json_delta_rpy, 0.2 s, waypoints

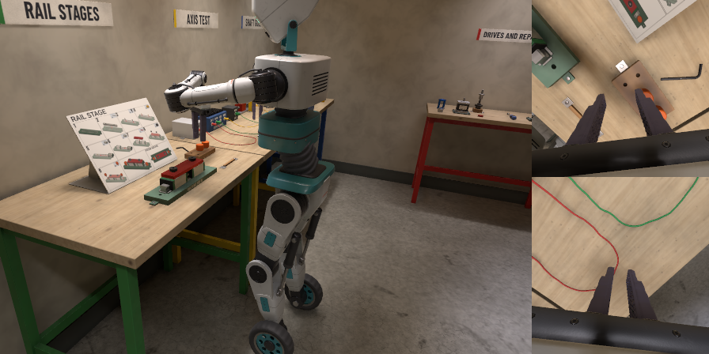R 405 -414 122, 0 0 -100, -77 -64 0, 22. L 464 26 107, -1 1 -100, 91 -41 -1, 52. Base. Camera -499 1332 588, 40 -83 -38, -89 -45 5

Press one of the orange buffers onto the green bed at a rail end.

{"right": {"position": {"x": -0.3, "y": -0.1, "z": 0.2}, "rotation": {"roll": 0.1, "pitch": 0.0, "yaw": 0.0}}, "left": {"position": {"x": 20.5, "y": -50.6, "z": -3.0}, "rotation": {"roll": -0.5, "pitch": -0.5, "yaw": 5.0}}}
